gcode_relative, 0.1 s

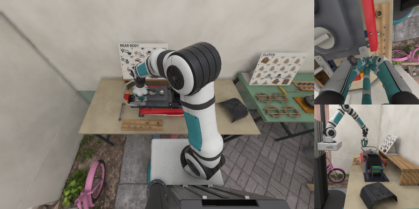R 483 306 255, -4 5 -100, -42 91 6, 7, tips 0 -11 146, 12 -4 146, 7 10 147, -7 9 146, -10 -3 146. Base. Head 0 57. Camera 12 188 906, 54 0 -84, 0 -100 0

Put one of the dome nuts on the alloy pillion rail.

G91 G1 X1.7 Y-1.9 Z-5.3 A-0.2 B-0.2 C0.8 S0.0
M100 (index) 0.5 1.8 0.6
